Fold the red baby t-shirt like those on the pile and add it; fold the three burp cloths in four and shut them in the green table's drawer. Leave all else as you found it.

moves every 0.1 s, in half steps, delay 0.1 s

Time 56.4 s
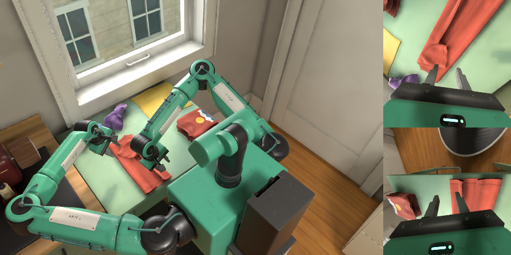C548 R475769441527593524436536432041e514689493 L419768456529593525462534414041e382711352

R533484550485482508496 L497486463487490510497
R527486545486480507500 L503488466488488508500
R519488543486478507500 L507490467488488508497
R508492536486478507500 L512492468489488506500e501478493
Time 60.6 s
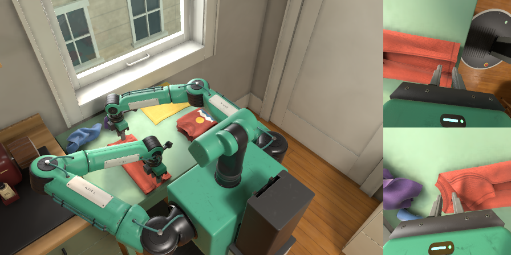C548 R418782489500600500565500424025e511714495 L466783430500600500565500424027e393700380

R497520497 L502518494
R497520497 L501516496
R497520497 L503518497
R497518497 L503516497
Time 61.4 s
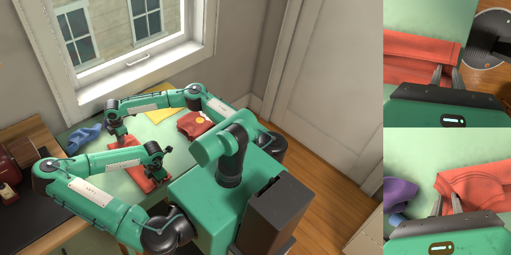C548 R417788488500600500565500424023e509719493 L466788429500600500565500424026e392704381

R502506501500500500509
hold
hold
hold
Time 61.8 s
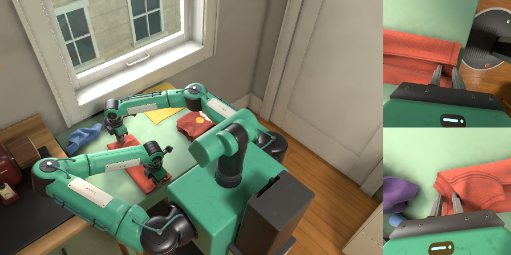C548 R417788488500600500565500424024e509719493 L466788429500600500565500424026e392704381

hold
R503504500
R503504500500500500496 L501502498500500500495
R504504498 L500502500
R505504497502500501494 L497502503500500500492
R507504495 L496502505
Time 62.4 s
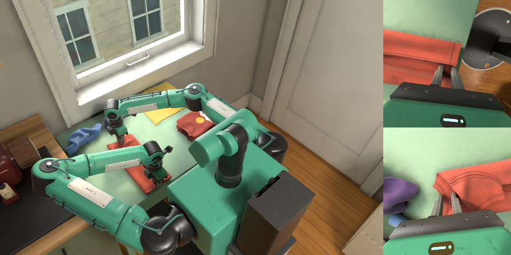C548 R417788488500600499565499424015e509719493 L466788429500600500565500424017e392704381

R505504497501500498496 L497502503500500500495
R505504494 L497502503
R505504494500500500494 L497502503500500500494
R507504495502500501495 L496502505499500502494
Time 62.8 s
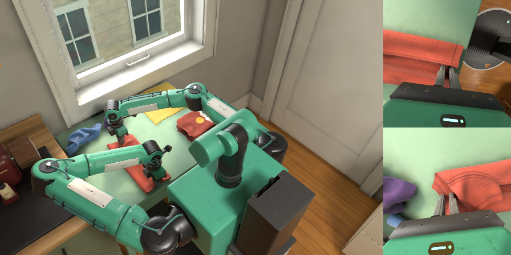C548 R418788487501600500565499424003e509719494 L465788430501600500565500424005e392704380

R505504497e500494500 L496502505
R505504497500500500500e498498499
hold
L500502500500500500490
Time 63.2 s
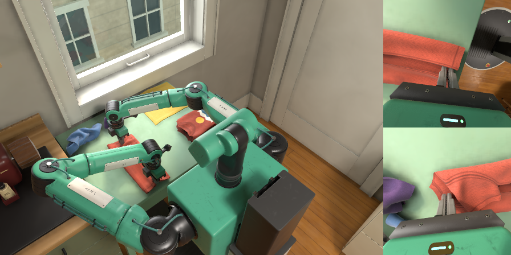C548 R418788486500600500565500424001e510718494 L465788430500600500565500424005e392704380

hold
hold
R503496500
R503488500500500500508
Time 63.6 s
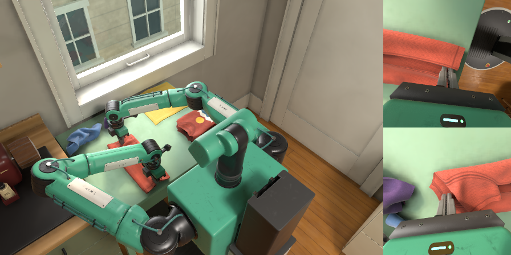C548 R418788486500600500565500424001e510718494 L464788430500600500565500424004e392704380

R500488503498500499500 L501502498502500501500
R497492503497500497507
R495498503494500495500
R495498506494500495508
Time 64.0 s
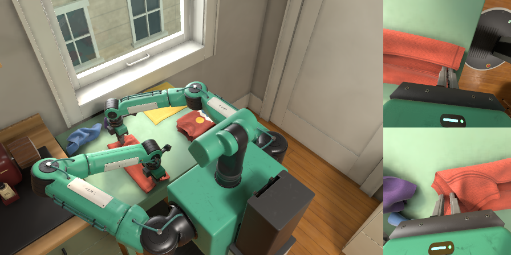C548 R418787487502600498565498424015e509718494 L464788430500600500565500424004e392704380

R495498506494500495500
R497498503495500496500
R500502500
R503504500
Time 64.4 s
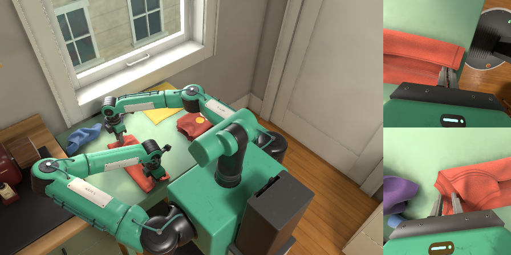C548 R416787488505600494564492424023e506719491 L464788430500600500565500424004e392704380

R503508500
R501510498
R501508498
hold
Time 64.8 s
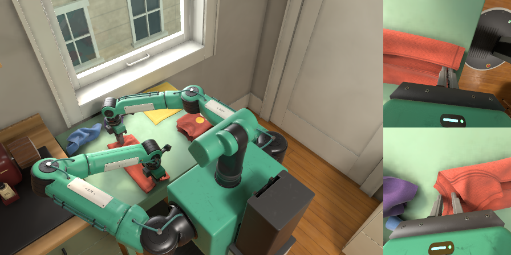C548 R416788488505600494564492424023e506720491 L464788430500600500565500424004e392704380

hold
R503498497
R504492495502500501500
hold
R505496497
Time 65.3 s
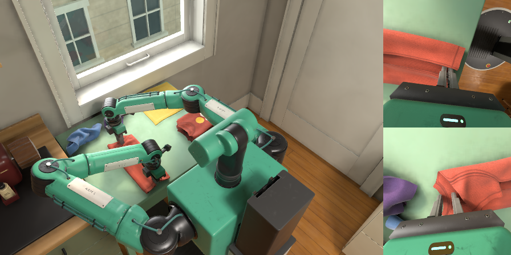C548 R417788487505600495565493424023e506720491 L464788430500600500565500424004e392704380

R504502498
R503504500
R503504500
R503504500
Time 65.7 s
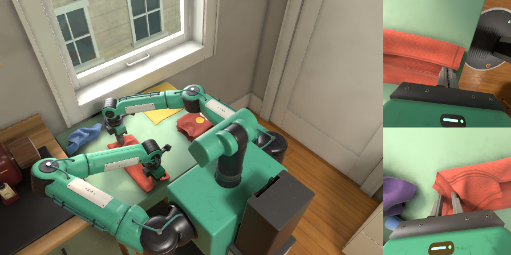C548 R417788487505600495564493424023e507720491 L464788430500600500565500424004e392704380

hold
R503504500500500500496
R504504498
R505504497498500499492
R505502494497500497500
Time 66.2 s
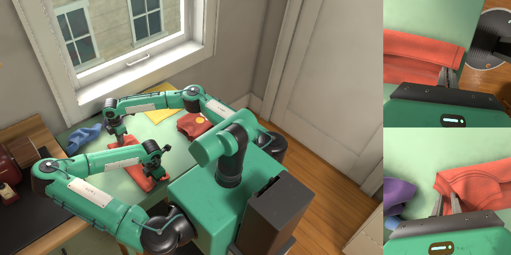C548 R417788487504600495564493424019e507720492 L464788430500600500565500424004e392704380

R505502494495500496496
hold
R507502495497500497495
R508502494497500497495
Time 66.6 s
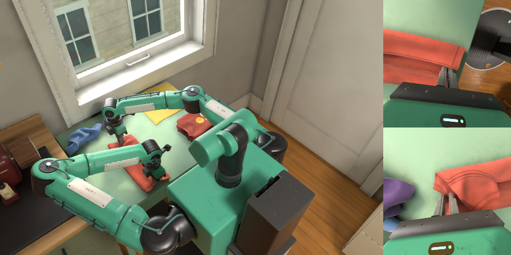C548 R417788487506600493564491424011e507720491 L464788430500600500565500424004e392704380

R508502494497500497495
hold
R504502498498500499500
hold
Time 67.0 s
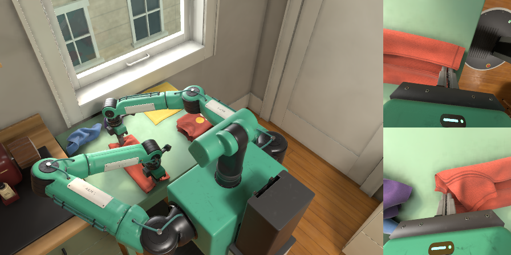C548 R418788486507599491564488424001e507721491 L464788430500600500565500424004e392704380

hold
hold
R504494498498500499500 L500494500502500501500
R505484497497500497500 L500484500505500504500
R504476498497500497500e494488495 L502478501506500505500
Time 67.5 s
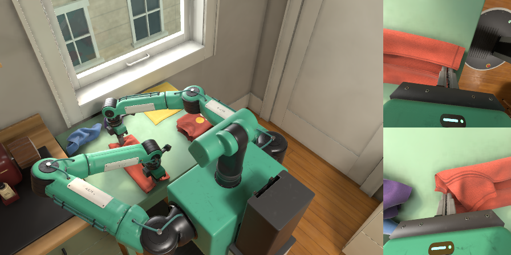C548 R418788486508599491564488424001e507721491 L464788430500600500565500424004e392704380

R505474497497500497500e490484494 L502476501506500505500
R504476495495500496500 L502476501506500505500
R504478495 L500476503506500505500
R504476498497500497500 L500476503506500505500
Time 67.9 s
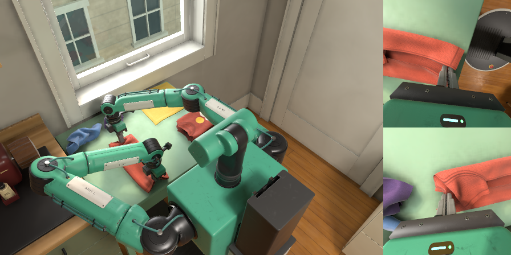C548 R419783485510599487564484425001e506718491 L464783431496600505565507424004e392700380

R504476498495500496500 L502476501505500507500e504478501
R504476495 L500478500505500507500e504480501
R505478497497500497500 L500480500505500504500e503484497
R504486498 L502486501503500503500
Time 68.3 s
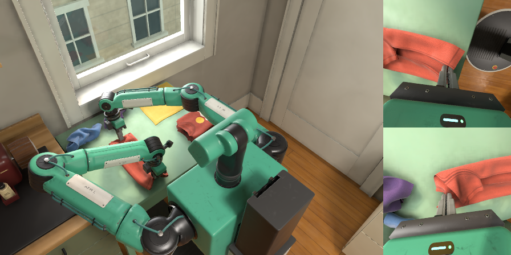C548 R419779485513598485563480425001e505716490 L464779431492599509564512424004e393696380

hold
R503498500
hold
hold
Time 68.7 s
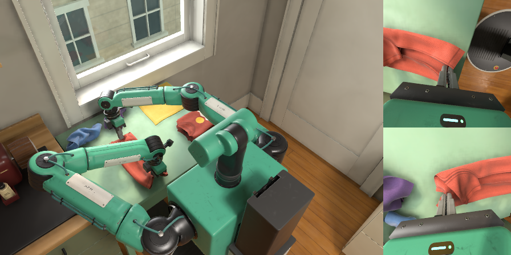C548 R419777485513598484563479425001e505715490 L464777432491599511564514425004e394694380

hold
R507476498 L500478500502502501500
R511454499500502500500 L500458503502504501500
R516444500500506500500 L500452506502504501500
R517448502500506500500 L500454506502506501500
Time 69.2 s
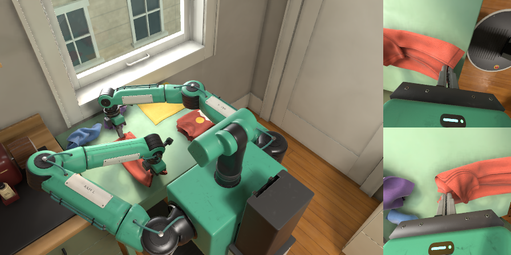C548 R420773485513598484563479425001e506713491 L463773432491599511563515424004e393692378

R522452505500506500500 L502456507503506503500
R523452507500508500500 L502458507503508503500
R525456511500508500500e519478514 L502464507502508501500
R526458512500508500500e519476514 L503468508502508501500
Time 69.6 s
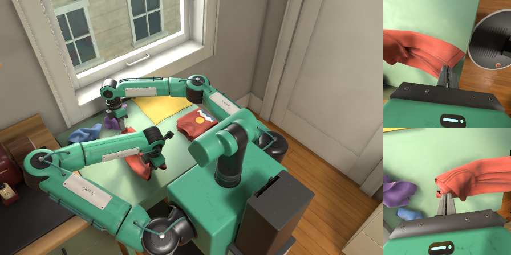C548 R424762486512598484559480422001e511708495 L463763434490599514559517421004e394687376

R526464512498510499500e525480514 L503472508500510500500
R529466512498510499500 L505476510500512500500
R534468516500512500500 L506480511500512500500e504490501
R538470520500514500500 L509482511502514501500
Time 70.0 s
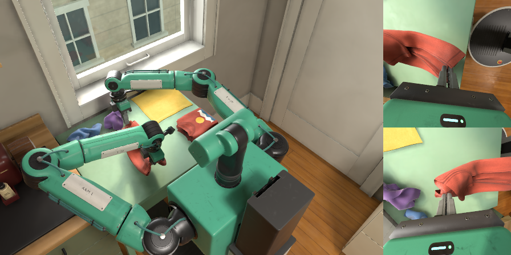C548 R430754489511598483553479418001e517703499 L463757436491599514553517417004e395684375

R546472526500516500500 L512484513502516501500
R553474530500518500500 L514486517500518500500
R562476535500522500500 L516488522500522500500
R567476539498524499500e566488531 L519488524500524500500
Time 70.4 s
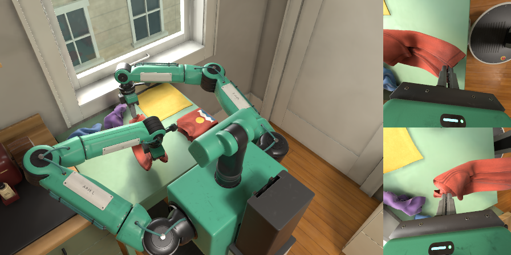C548 R439748494509598482543480412001e527700505 L465754439492598516543518411004e396682377

R573474541498526499500 L522488527500526500500
R577476540500526500500 L522488530500526500500
R580480539500528500500 L522490532500528500500
R579480539500528500500e582496521 L524490534500528500500
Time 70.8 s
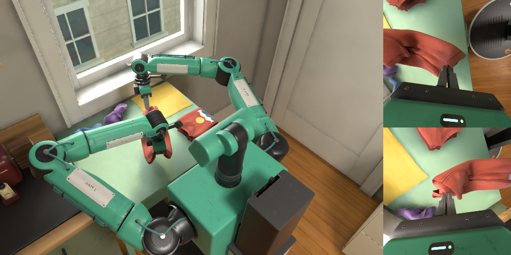C548 R454743503505598480525479405001e544698512 L470752445495598517525517405004e398683382

R581480541500528500500e583494517 L524490537501528498500
R581482538498528499500e582498512 L524492537501528498500
R581484535498528499500e580498508 L523494538500528500500
R576486534501526498500 L523494538500528500500
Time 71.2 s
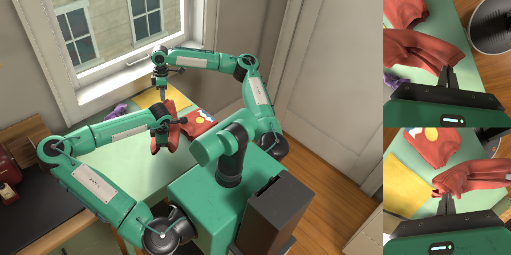C548 R472740512500598479504479402001e564697516 L475750453500598517504517402004e401685388

R575486533501526498500 L521494540500526500500
R569490528498524499500 L521496537502524501500
R566492525498522499500 L521498537503524500500e521504528
R564490524501522498500 L520498535501522498500e521508528
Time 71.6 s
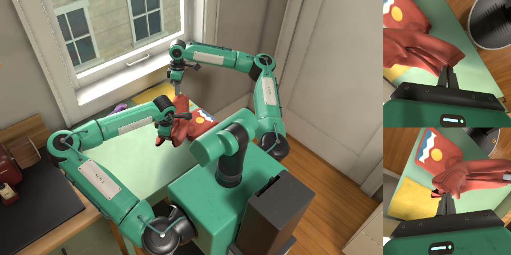C548 R488737520496598479485479403001e581698517 L479749462502599517485517403004e406687395

R563490522501522498500 L520498535500522500500
R561492521500522500500 L520500535500522500500
R560492520500520500500 L521500537500520500500
R560492520501520498500e553500488 L523498538501520498500
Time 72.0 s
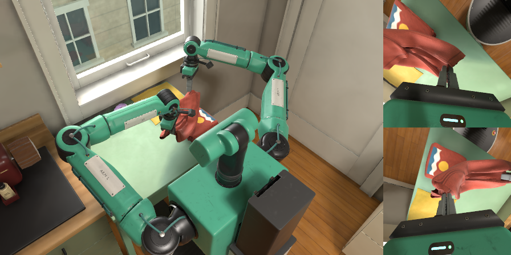C548 R502736525493598480469479407001e595699515 L484750471505599516469517407004e410688401

R558492518501520498500 L523498538503522500500
R558492518501522498500 L523500538502522501500
R555494519501520498500 L523502538500520500500
R555494519501520498500 L523502541501520498500
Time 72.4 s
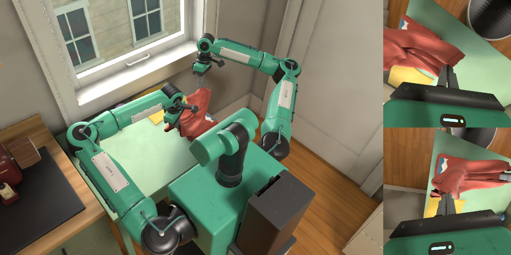C548 R515735530491598482455480413001e607700512 L489750480508598515454517413004e416691408

R555494516501520498500 L523500541501520498500
R555494516501520498500 L524500539500520500500
R555494516501520498500 L527502539502520501500
R554494514501520498500 L526504541502520501500
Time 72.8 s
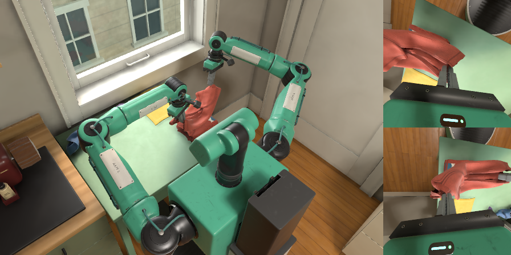C548 R527734535489598485442481421001e617702509 L494751489511599514442517421004e423694415

R551494515501518498500 L526504541501520498500
R551496515501518498500 L526506541501518498500
R551496515501518498500 L526506541500518500500
R548496512501518498500 L525506538502518501500
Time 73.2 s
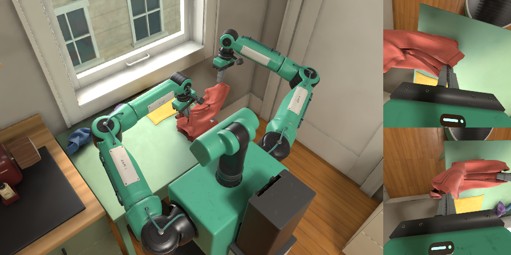C548 R539734539488598487431482430001e625705505 L499752499513598512431517430004e431698421

R529496506 L516504522
L505500504
L497496497501500498500
hold
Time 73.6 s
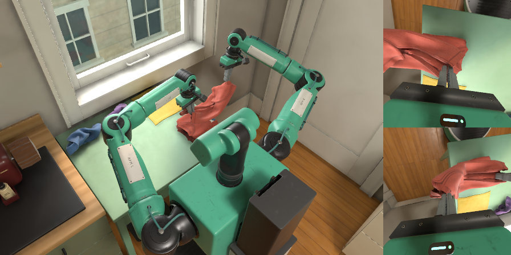C548 R545734541487598488426483436001e629706503 L503753504513599512425517436004e437699425

hold
hold
L501498496
hold
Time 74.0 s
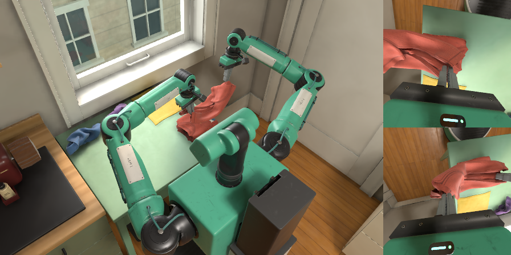C548 R545734541487599488426483435001e629706503 L503753504513598512426518436004e437699425

R500496494
hold
hold
hold
